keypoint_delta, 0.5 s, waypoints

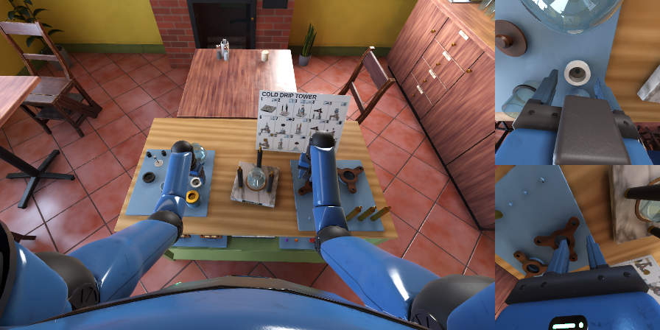R 243 772 446, 0 100 0, -95 0 30, 35. L -241 862 479, 0 100 0, 98 0 -21, 72. Base. Head 3 57. Camera 917, 0 84 54, 100 0 0

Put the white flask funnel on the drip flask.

R500500500 L502527501497501500497499500 B500500500 E500500
